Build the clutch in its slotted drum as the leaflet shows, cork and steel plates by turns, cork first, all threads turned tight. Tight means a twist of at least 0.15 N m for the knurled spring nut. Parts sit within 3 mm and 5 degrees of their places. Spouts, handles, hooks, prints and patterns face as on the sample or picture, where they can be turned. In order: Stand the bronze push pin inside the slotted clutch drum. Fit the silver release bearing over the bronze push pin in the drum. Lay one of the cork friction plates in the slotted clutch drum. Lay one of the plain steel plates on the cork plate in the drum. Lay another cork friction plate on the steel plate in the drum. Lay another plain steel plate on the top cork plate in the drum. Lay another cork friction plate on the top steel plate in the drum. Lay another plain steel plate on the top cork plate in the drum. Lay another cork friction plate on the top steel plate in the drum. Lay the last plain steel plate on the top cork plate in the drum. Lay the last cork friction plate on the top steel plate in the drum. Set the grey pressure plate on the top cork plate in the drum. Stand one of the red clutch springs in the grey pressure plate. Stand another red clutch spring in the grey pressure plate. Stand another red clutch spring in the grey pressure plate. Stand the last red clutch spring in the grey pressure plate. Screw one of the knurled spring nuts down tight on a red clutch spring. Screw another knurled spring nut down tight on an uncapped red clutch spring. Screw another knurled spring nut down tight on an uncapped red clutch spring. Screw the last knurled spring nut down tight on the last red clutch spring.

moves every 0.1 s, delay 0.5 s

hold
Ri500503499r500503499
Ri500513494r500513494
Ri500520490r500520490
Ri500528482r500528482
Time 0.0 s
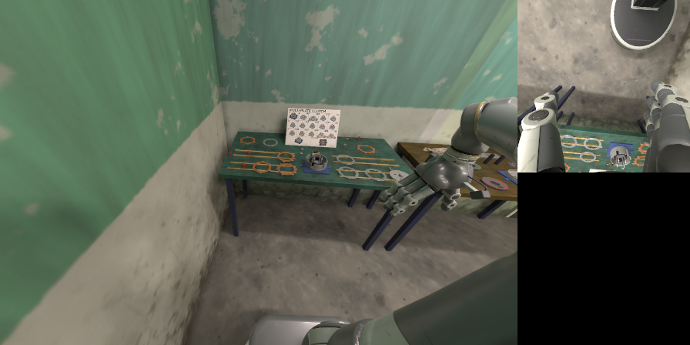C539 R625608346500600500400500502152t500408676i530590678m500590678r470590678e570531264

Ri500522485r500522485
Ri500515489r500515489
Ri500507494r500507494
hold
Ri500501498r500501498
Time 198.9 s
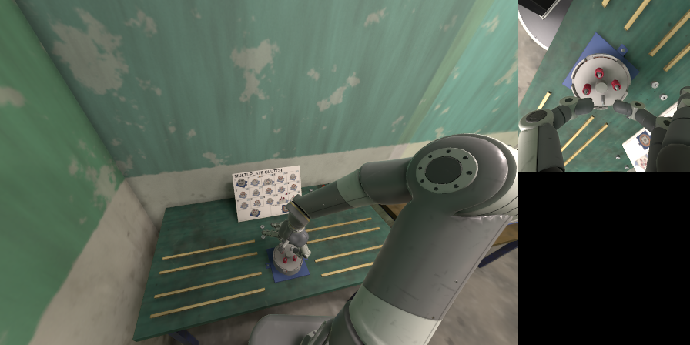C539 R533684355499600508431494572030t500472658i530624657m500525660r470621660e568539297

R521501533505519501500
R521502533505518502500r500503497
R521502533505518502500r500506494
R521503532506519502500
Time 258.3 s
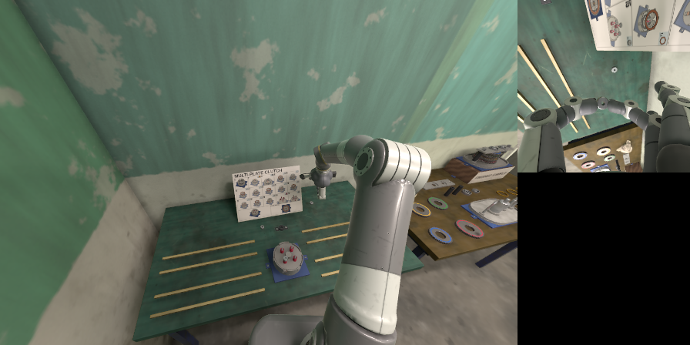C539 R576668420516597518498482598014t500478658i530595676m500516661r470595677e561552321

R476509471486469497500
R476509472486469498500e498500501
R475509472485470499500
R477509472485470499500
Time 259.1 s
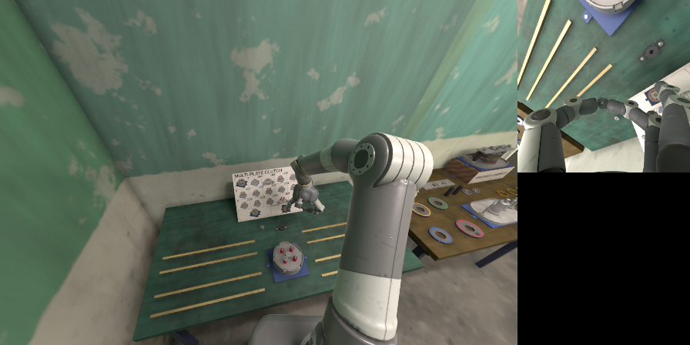C539 R556675393523597499418520553014t500478658i530595676m500516661r470595677e556548318

R476509472484470503500
R476509471484471504500
R476509472484471505500
R478509473484473505500e499510511
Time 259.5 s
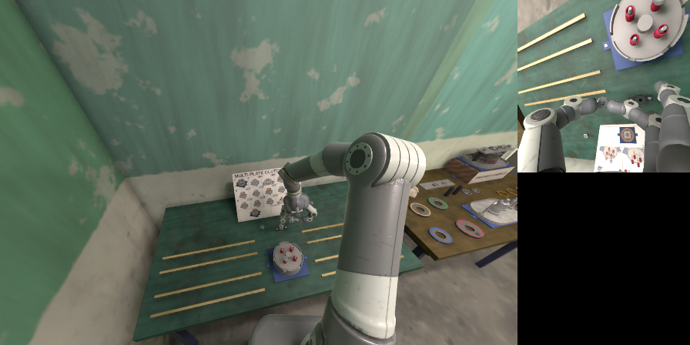C539 R545680379527595488404527498014t500478658i530595676m500516661r470595677e554549319

R479508475485475505500
R483507480487479505500
R487505484490484504500
R491503489493490503500
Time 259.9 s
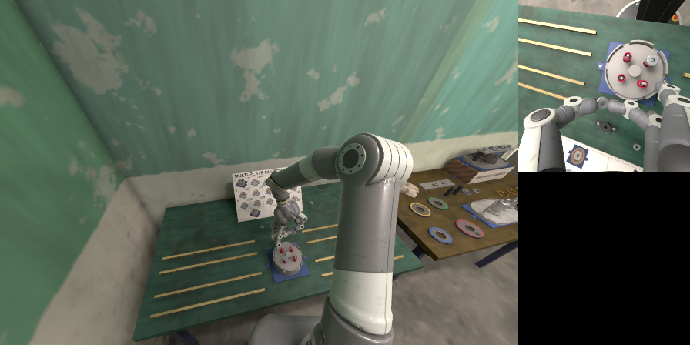C539 R536683367530593479412518455014t500478658i530595676m500516661r470595677e552550322

R495502494496495502500
R498501497498498501500t500504498m500493497
Rt500503499i500501499m500496498r500501499
Ri500506497r500506497
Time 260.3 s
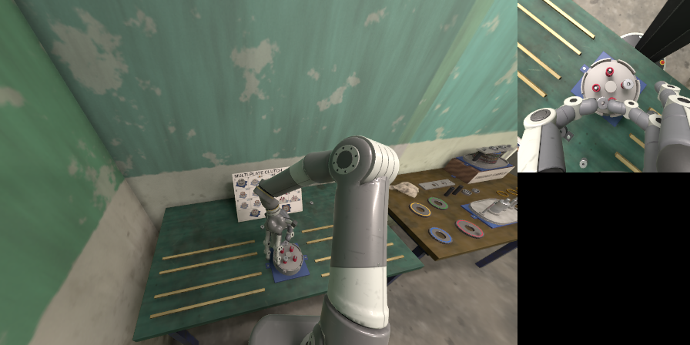C539 R527687356533590471436499423014t500478658i530595676m500516661r470595677e550554326

Ri500508496r500508496
Ri500509496r500509495
Ri500506497r500507496
Ri500504497
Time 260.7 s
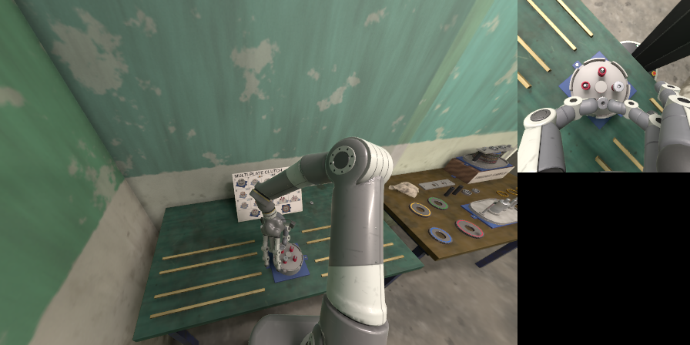C539 R524688353534589468444491417014t500478658i530595676m500516661r470595677e550556327

hold
hold
R500500500500499501500
R500500501499497502500
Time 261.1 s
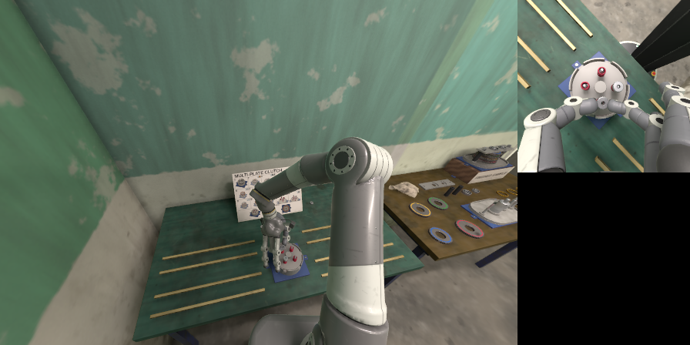C539 R524688353534589468444491417014t500478658i530602673m500516661r470602673e550556328

R500500501497495502500
R500501500496494503500
R499501500496494503500t500503498i500501500r500501499
R500501500496494503500i500499501m500495498r500499500
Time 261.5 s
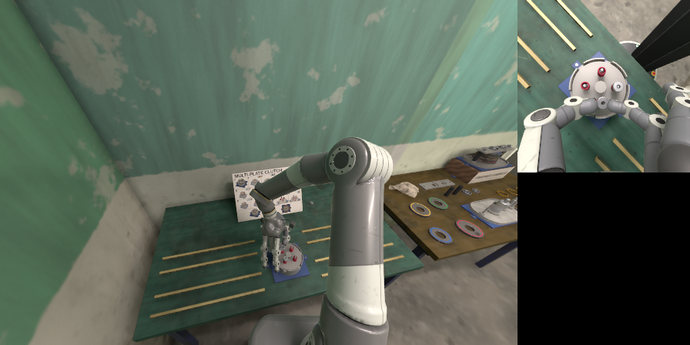C539 R524688353534589468444491417014t500478658i530606670m500516661r470606671e550555327

R500501501496495503500t500504498i500496503m500494497r500496502
R500501501496496503500t500503498m500495497
R500500501497496502500i500496502m500496498r500497502
R500500500498497501500i500501500r500501500
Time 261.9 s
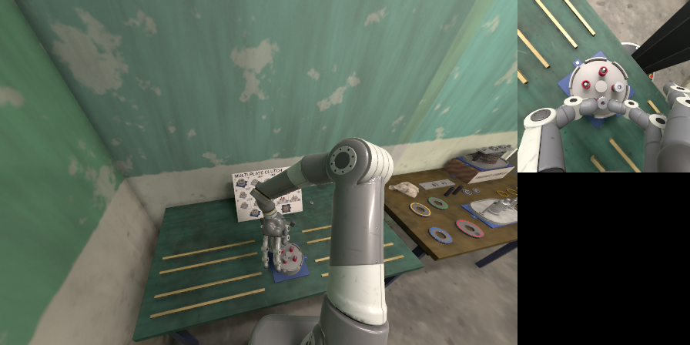C539 R524688353533588467450486414014t500478658i530606670m500516661r470606671e551556328

Ri500503498r500503499
R500501500t500502499r500503498
R500503500500499500500i500502498r500502499
R500505500
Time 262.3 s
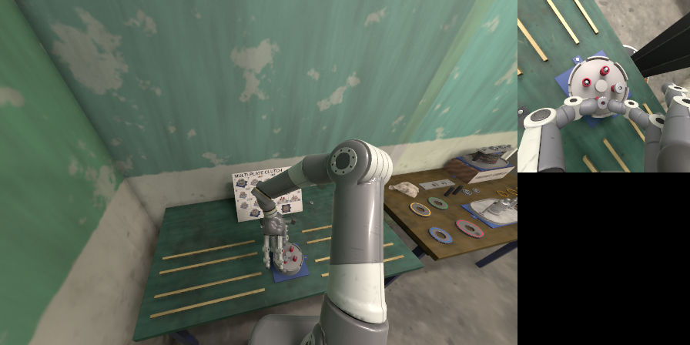C539 R524689353531588464458479412014t500479658i530604672m500516661r470603672e552558329

R500505500
R500504500
hold
Ri500501500
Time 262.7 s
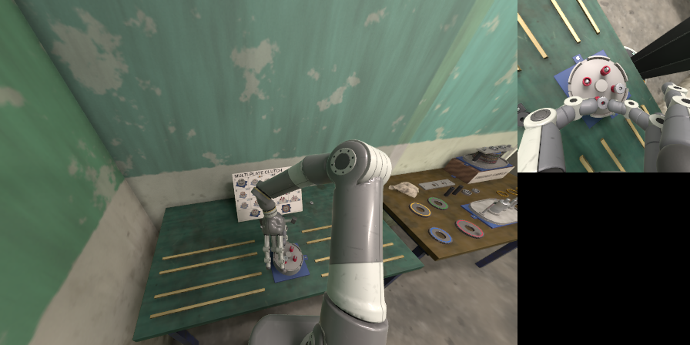C539 R524689353532587463461477411014t500479658i530605671m500516661r470605671e552559330

Rt500503498i500499501r500499500
Rt500504498i500496503m500494497r500497502
R500501500500501501500i500493504m500493497r500495503
R500500500500508501500i500492504r500493504
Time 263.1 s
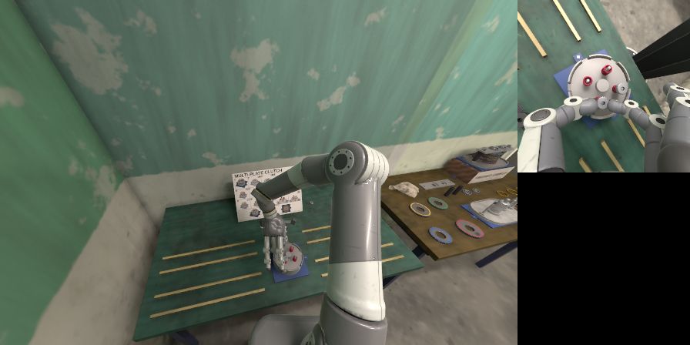C539 R524691353532587463461477411014t500478658i530606670m500516661r470606671e552560331

R500500500500515500500
R500500500502518498500i500495502m500494497
R500500500504517497500r500497501
R500500500507517498500i500497501r500497501
R501500500509519498500i500498501r500497501
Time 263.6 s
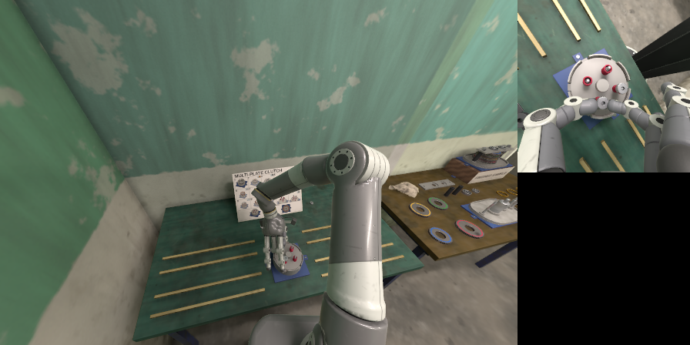C539 R524691354531588463460477412014t500478658i530602673m500516661r470603673e552560331

R501499500510520497500r500498501
R501499500510521496500
R500500500510524496500e504488487
R501500500510527497500
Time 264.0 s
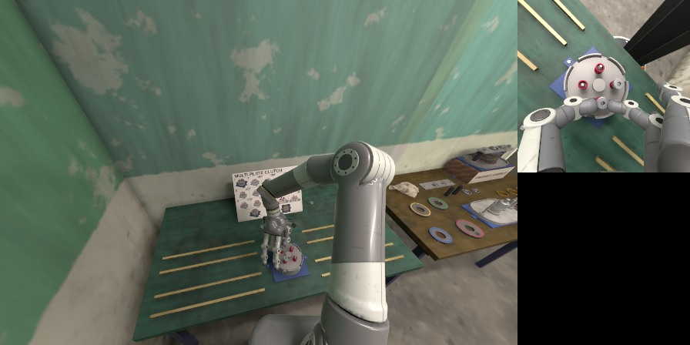C539 R524691353523589460438482424014t500478658i530596675m500515660r470597675e554560331

R501500500509531500500
R501500500508536501500
R502500500509540501500
R502500500510543500500
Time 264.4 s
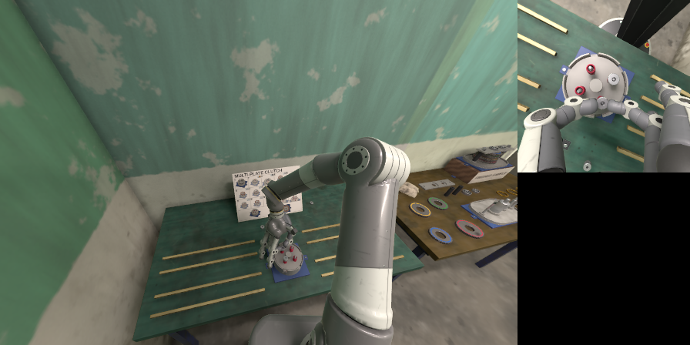C539 R524691354515594469413497450012t500479657i530595676m500515660r470595676e557553324

R501500500510545498500
R501500500509544496500
R501500500508542495500
R501500499507539494500
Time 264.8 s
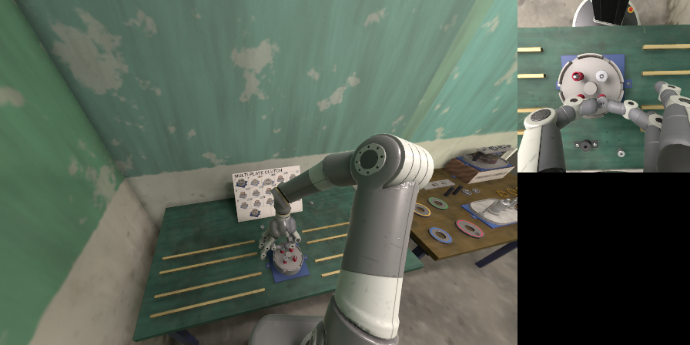C539 R523691354502597476400501494012t500479657i530595676m500515660r470595676e558549319

R501500500505540495500
R501500500502544497500
R501500500500546499500
R501500500500547499500
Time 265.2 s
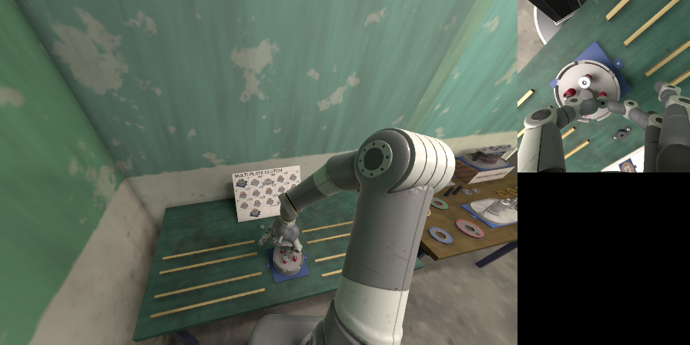C539 R524691354496600493418501557012t500479657i530595676m500515660r470595676e554542310

R501500499500548499500
R501500499500548500500
R501500499500548500500
R501500499500547500500
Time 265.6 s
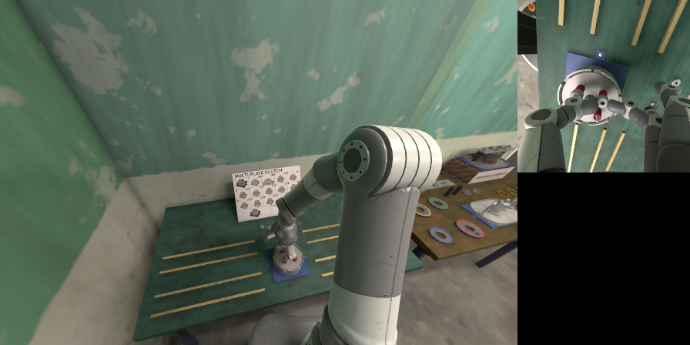C539 R524691354500600500478500597012t500480657i530595676m500515660r470595676e542538305

R501500499500547500500
R501500499500548500500
R501500499500548500500
R500500499500547500500e490500499
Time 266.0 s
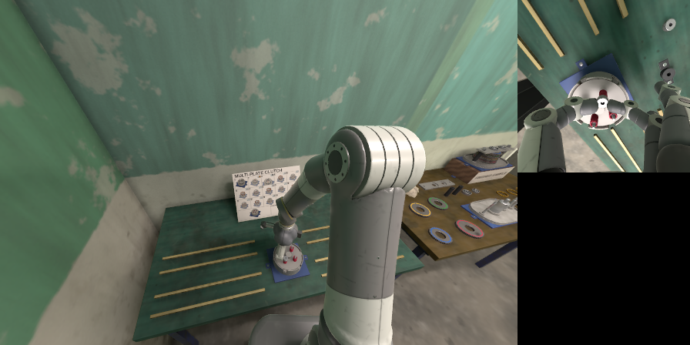C539 R524691354500600500549500587012t500480657i530595676m500515660r470595676e536537304

R500500499500547499500
R500500499500548499500
R500500499500547500500
R500500499500547500500
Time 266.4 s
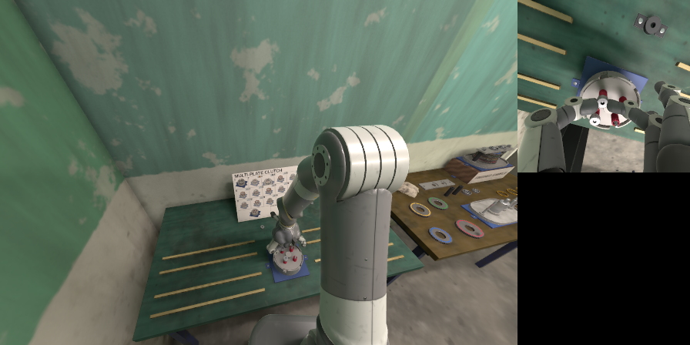C539 R524691354500600500595500532012t500479657i530595676m500515660r470595676e531537303

R500500499500540500500
R499500500500521500500
R500500500
Rm500496498
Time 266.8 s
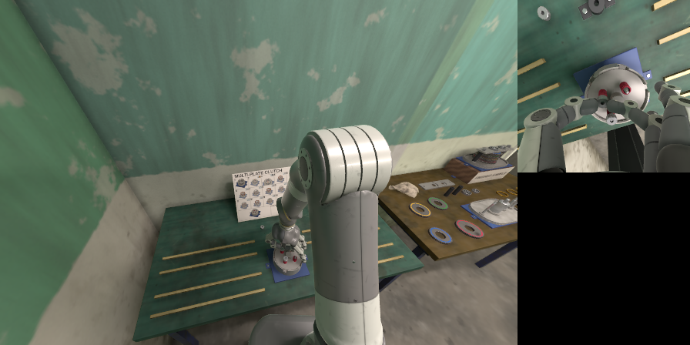C539 R525691354500600500595500469012t500479657i530595676m500515660r470595676e527537303

Rt500502499i500504499m500498499r500503498
R500500500500500500500t500501499i500503499m500499499r500503499
R500499500t500501500i500499500m500499500r500501500
R500498500500499500500t500499500m500501500r500498501
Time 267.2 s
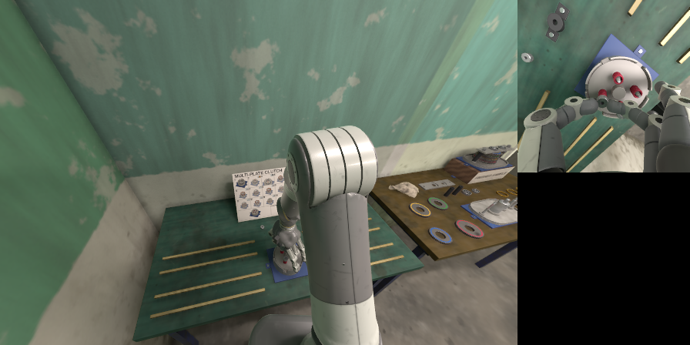C539 R524691353500600500571500429012t500479657i530595676m500515660r470595676e522537302

R500499500500497500500t500497500m500503500
R500500500500488500500t500495500m500504500
R500500501500469500500t500498500i500513494m500506500r500513493
R501500501500454500500i500520489r500517491
R501500500500449500500i500517490r500517490
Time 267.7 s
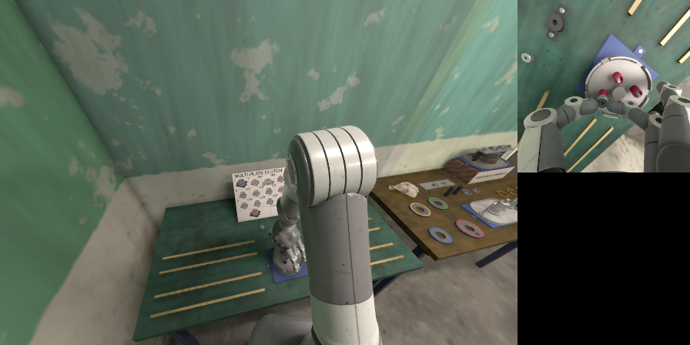C539 R524691353500600500571500430012t500479657i530597675m500515660r470598675e522537302

R500500500500449500500i500516489r500516489
R500500501500448500500i500512491r500514489
R500499501500448500500i500510492e518500502
R500499501500449500500r500506495
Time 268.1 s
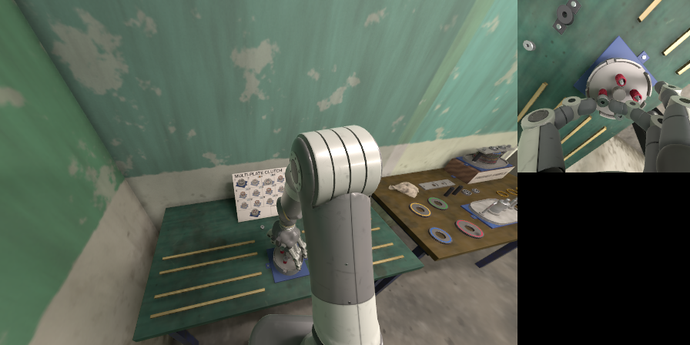C539 R524690354500600500586500448019t500476658i530597675m500518660r470597675e524537302

R500500501500449501500
R499500500500449501500
R499500500500448500500
R500500500500448500500
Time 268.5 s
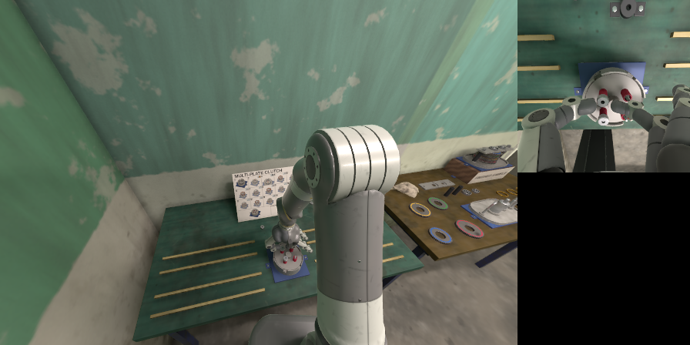C539 R524691354500600500597500524022t500476657i530619662m500521660r470618662e530537303

R499500500499449500500
R499500500499449500500
R500500500500449500500
R500500500500449500500
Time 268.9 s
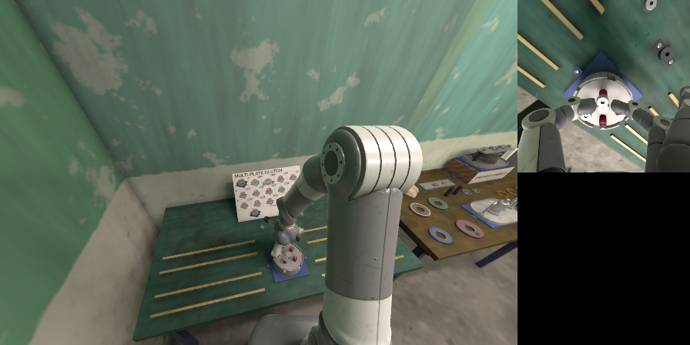C539 R524690354500600500551500586022t500476657i530624657m500521660r470625657e537537304

R500500499500449500500
R500500499500449500500
R500500499500448500500
R500500499500448500500
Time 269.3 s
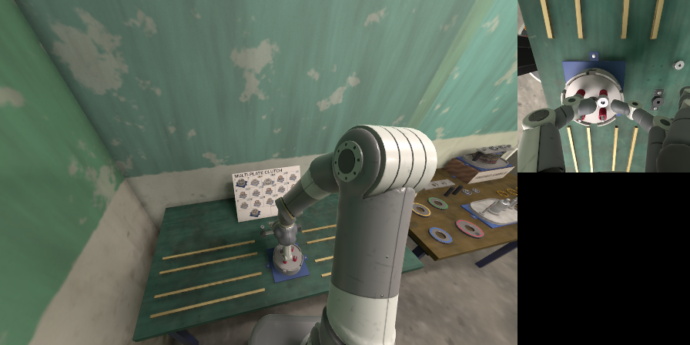C539 R524690354500600500474500596022t500476657i530624657m500521660r470625657e542538305

R500500500500449500500
R500500500499449500500e521506503
R500500499499449500500
R501500500500449501500
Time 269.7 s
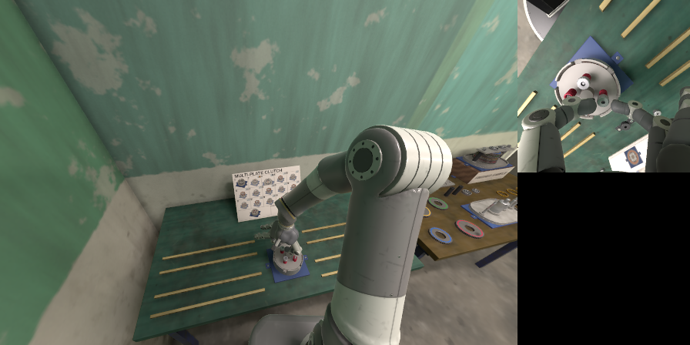C539 R524690354500600500413500549022t500476657i530624657m500521660r470625657e548538306

R500500499500449501500
R500500499500448500500
R501501500500448500500
R501500500500449500500
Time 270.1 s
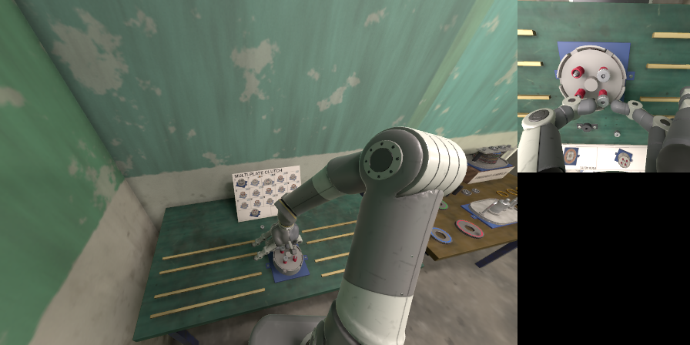C539 R524690354500600500404500472022t500476657i530624657m500521660r470625657e556540307

R500500500500457500500
R500500500500477500500
hold
hold
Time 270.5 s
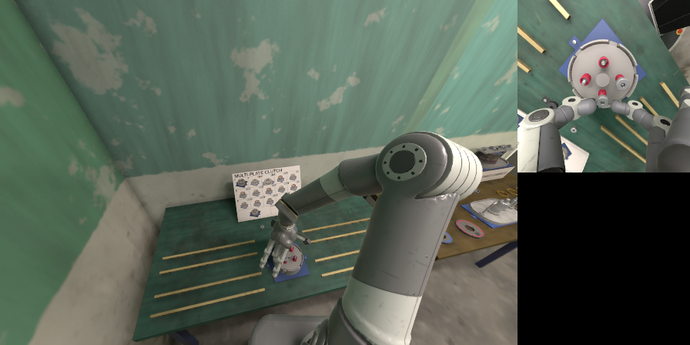C539 R524690353500600500452500412022t500476657i530624657m500521660r470625657e564543308

R500501500t500502501m500497500
R500502500500502500500t500505501m500495500
R500502500500503500500t500505500m500495500
R500501500500507500500t500505500m500495500
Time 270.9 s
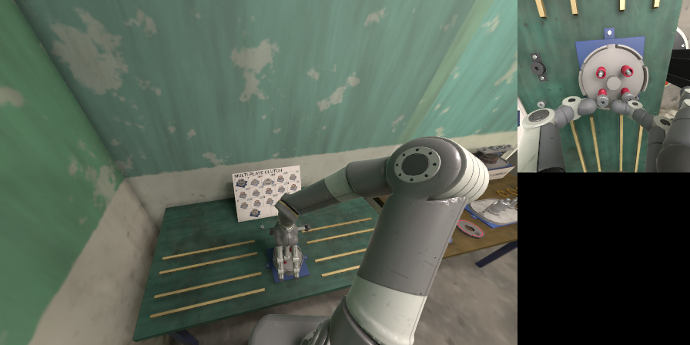C539 R524690353500600500511500401022t500476657i530624657m500521660r470625657e570546309

R500500499500525500500t500499500m500495500
R500500499500544500500t500500499m500497498
R500501499500552500500t500502498i500496503m500495497r500497503
R499500501500553500500t500504498i500495505m500495497r500495504
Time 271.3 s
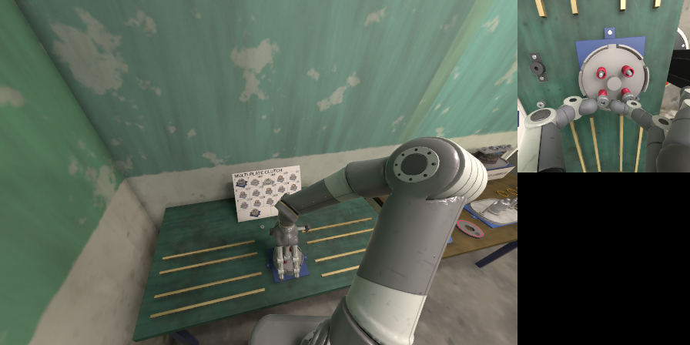C539 R524691353500600500508500400015t500480658i530624657m500518660r470625657e569546309

R500500501500554500500i500495504
R500500501500554500500i500494505
R500500501500553500500i500497503r500496503
R500500501500553500500i500497502r500496503
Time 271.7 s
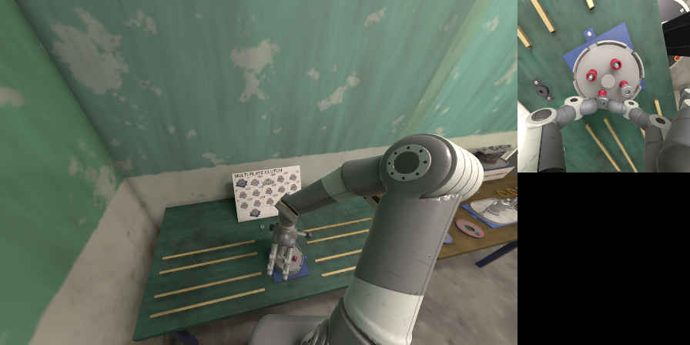C539 R524691353500600500463500407013t500479658i530624657m500515660r470625657e566544308

R500500501500553500500
R500500501500553500500e487497500
R500500501500553500500
R501500500500553500500
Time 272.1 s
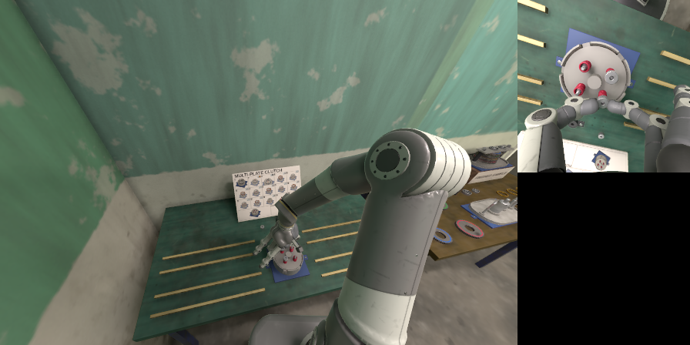C539 R524691354500600500407500464012t500480658i530618663m500516660r470619661e558541307

R501500500500553500500
R501500500500552500500
R501500500500553500500
R501500500500553500500
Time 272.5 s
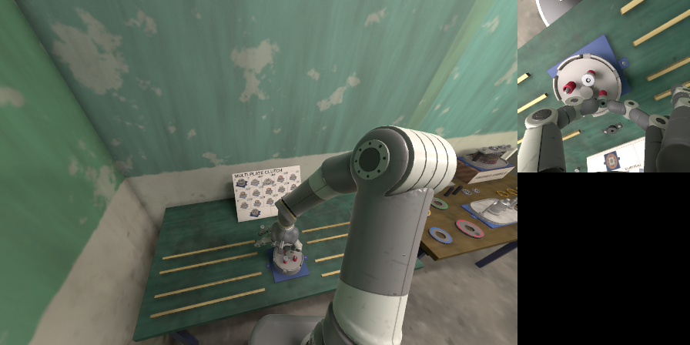C539 R524691354500600500410500543012t500480658i530615664m500516660r470616664e550539307

R501500500500553500500
R501500500500553500500
R501500500500553500500
R501500499500552500500t500504498i500498501m500494497r500498502
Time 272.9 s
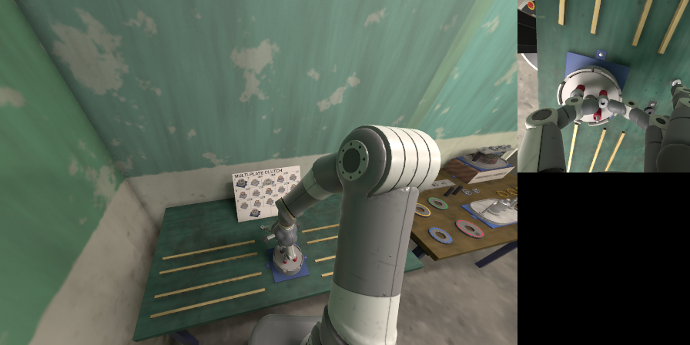C539 R524691354500600500470500595012t500480658i530615664m500516660r470616664e544538306

R501500499500552500500t500505498i500497502m500493497r500496503
R501500499500553500500i500496503m500492496r500495503
R501500499500553500500
R500500499500553499500t500507497i500496503m500491496r500497502e488501498
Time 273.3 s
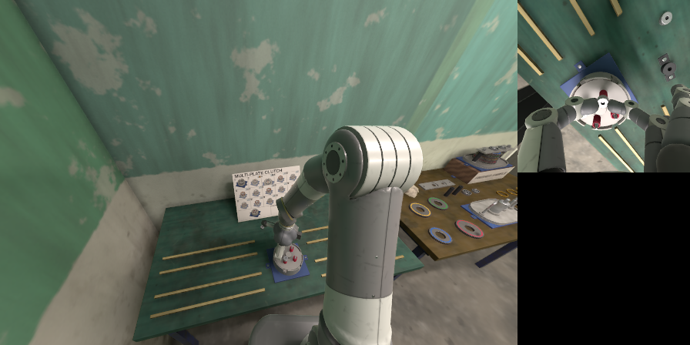C539 R524691354500600500549500587012t500480658i530615664m500516660r470616664e537537305

R500500499500553499500t500507496i500496503m500490495r500497502
R500500499500553500500t500508496i500496503m500489495r500496503
R500500499500553500500
R500500499500552500500i500496502m500488493r500496502
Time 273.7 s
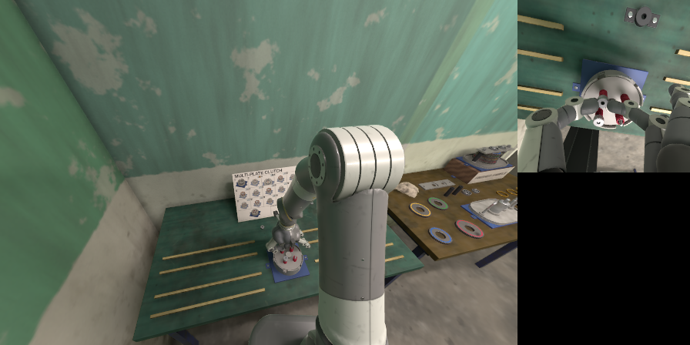C539 R524691354499600500599501514012t500480658i530612667m500515660r470611667e529537303

R500501499500552500500t500509495m500487493r500496502
R500500500500549500500i500497502m500486493r500496502
R500500500500531500500t500510494i500496502m500486492r500496502
hold
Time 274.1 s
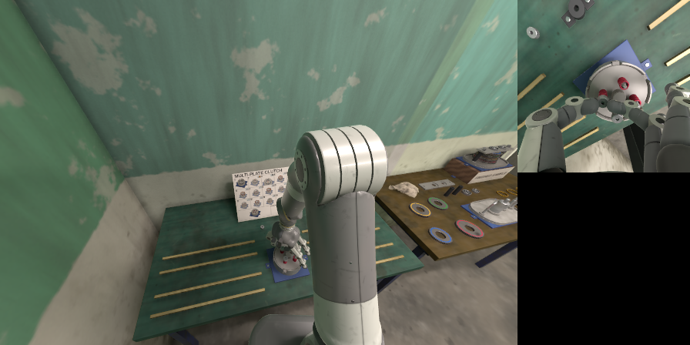C539 R524691354500600500584500446012t500480658i530608670m500515660r470608669e525537302

Rt500511494i500496502m500484491r500496502
Ri500496502m500483491r500496502
Rt500509495m500487493
R500499500t500503499i500500499m500495498r500501500
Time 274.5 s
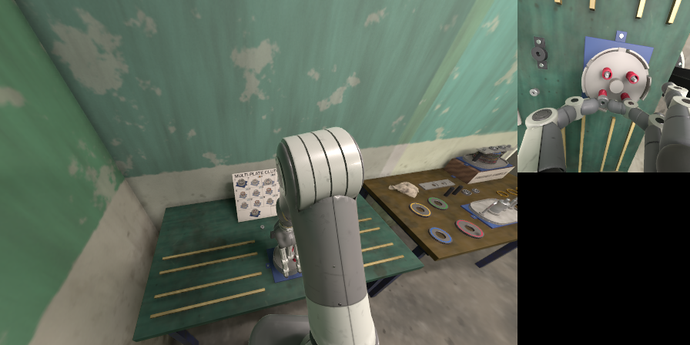C539 R524691353500600500525501403012t500480658i530604672m500515660r470604672e518538301

R500498500499499500500t500499500i500502499m500501500r500503499
R500498500500497500500t500497500m500502500
R500499500500493500500t500496500m500504500r500501499
R501499500500475500500t500496500i500506497m500506500r500505497
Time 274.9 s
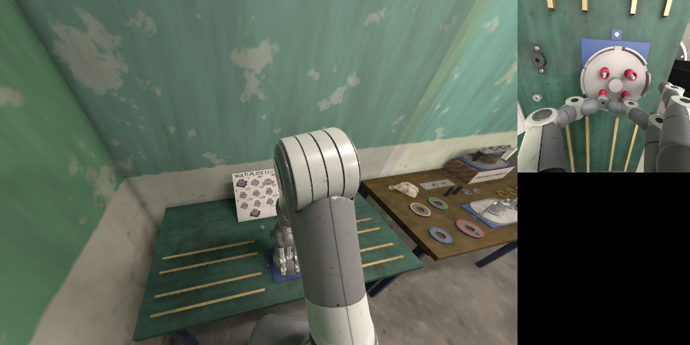C539 R524691353500600501522501402012t500480658i530599674m500515660r470599674e517538301

R501500501500456500500i500514491r500514491
R501500501500448500500t500499499i500516490r500516490
R500500500500446500500t500500499i500515489r500515490
R500500500500446500500i500511491r500511492
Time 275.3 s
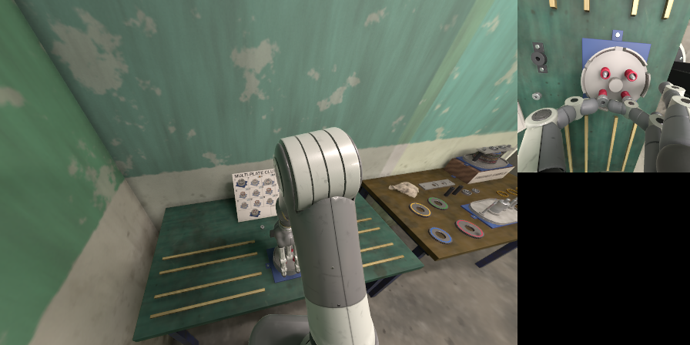C539 R524690353500600500527500404015t500478659i530601673m500517660r470601673e517538301

R500500500500447500500i500507494r500507494
R501500501500447500500i500505496
R500500501499447501500r500502498
R500499501499447501500r500504497
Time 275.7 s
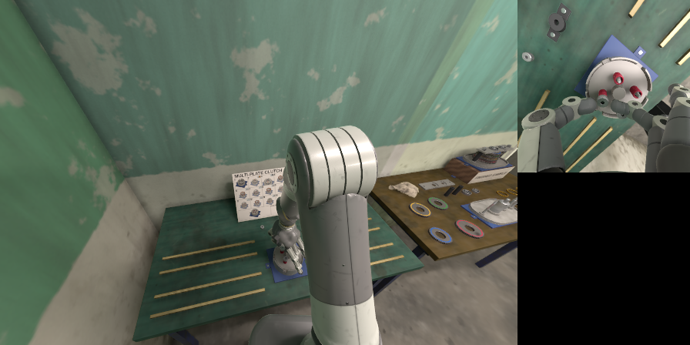C539 R524690354500600500579500439022t500476658i530615665m500521661r470615665e522537302

R500500501500447500500
R499500500500447500500r500502498
R499500500500447500500r500501499e518501503
R500500500500447500500
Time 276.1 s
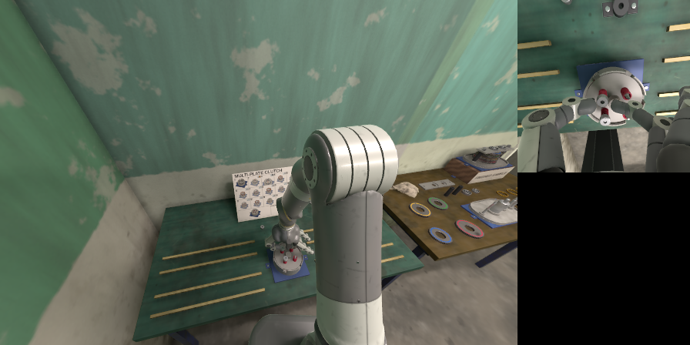C539 R524690354500600500599500516022t500476658i530624657m500521661r470622660e528537303

R500500500500447500500
R499500500500447500500
R499500500499447500500
R500500499499447500500
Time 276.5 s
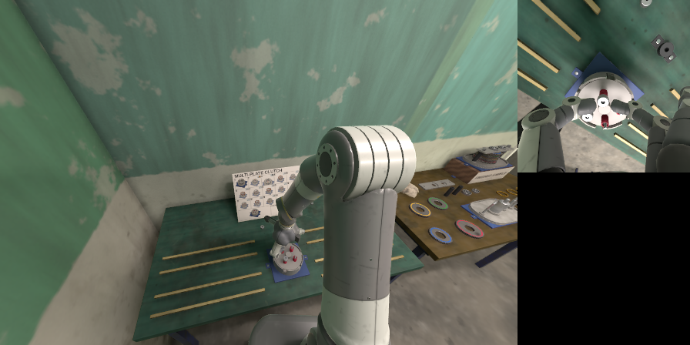C539 R524690354500600500556500583022t500476658i530624657m500521661r470625657e534537304

R500500500500447501500
R500500499500447501500
R500500499500447500500
R500500499500447500500
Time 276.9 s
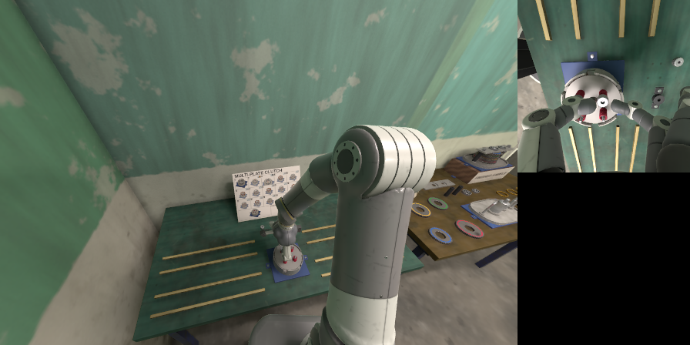C539 R524690354501600500477500597022t500476658i530624657m500521661r470625657e541537305

R500500500500447500500
R500500500500447500500
R500500499500447500500
R500500499500447500500
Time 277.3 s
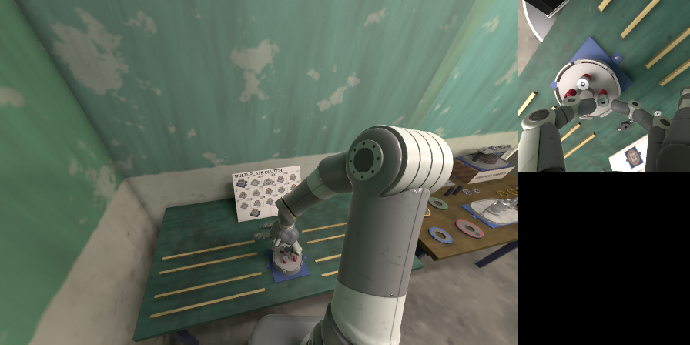C539 R524690354500600500409500540022t500476658i530624657m500521661r470625657e549539306

R501500499500447500500
R501500500500447500500
R500500500500447500500
R500500500500446500500
